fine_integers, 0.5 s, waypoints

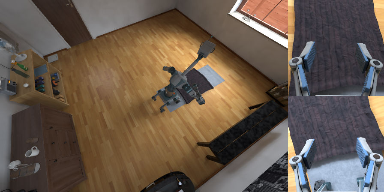R 505 -166 499, 56 9 -82, -24 -93 -27, 70. L 549 169 457, 79 -17 -59, -10 -98 15, 70. Base. Camera -823 -533 2246, 17 37 -91, 87 -49 -3
50534,-16579,49909,-27891,4599,-8422,7013,54910,16867,45722,26574,-345,13186,6996,0,0,0

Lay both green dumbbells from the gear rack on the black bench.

51992,-11579,56314,-27912,1706,-9262,7015,52215,10962,55320,27588,677,10147,6998,16,6,0
